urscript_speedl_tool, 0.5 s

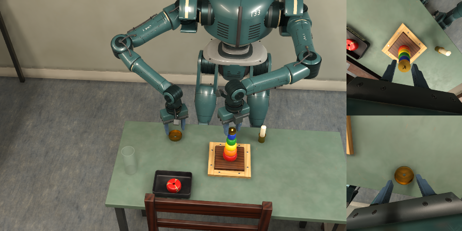R -40 1413 1289, 0 100 0, -94 0 -34, 62. L 185 1270 1149, 1 100 0, 92 0 38, 41. Base. Camera 1464, -2 72 70, 100 3 0

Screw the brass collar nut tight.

speedl(in_tool([0.000, 0.000, 0.000, 0.00, 0.00, 0.00]), a=5) # right
rq_move(112) # right
speedl(in_tool([0.000, 0.000, 0.000, 0.00, 0.00, -2.08]), a=5) # left
rq_move(161) # left
set_base([0.000, 0.000, 0.000])
